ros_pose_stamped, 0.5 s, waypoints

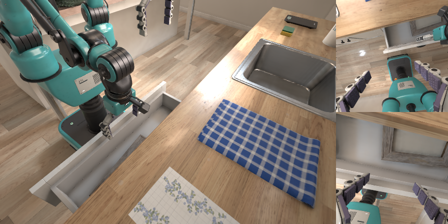R 563 -179 110, -9 0 -100, 0 -100 0, 116. L 520 61 356, 0 0 -100, 0 -100 0, 116. Camera 875 -398 592, -34 57 -75, 81 58 6
right_pose: {position: {x: 0.5634, y: -0.1788, z: 0.1102}, orientation: {x: -0.999, y: 0.000, z: 0.047, w: 0.000}}
right_gripper: {position: 0.1157}
left_pose: {position: {x: 0.5199, y: 0.0607, z: 0.3557}, orientation: {x: -1.000, y: 0.000, z: 0.001, w: 0.001}}
left_gripper: {position: 0.1160}

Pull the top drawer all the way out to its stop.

right_pose: {position: {x: 0.5004, y: -0.1780, z: 0.0820}, orientation: {x: -0.998, y: 0.000, z: 0.064, w: 0.000}}
left_pose: {position: {x: 0.5199, y: 0.0605, z: 0.3556}, orientation: {x: -1.000, y: 0.000, z: 0.001, w: 0.000}}
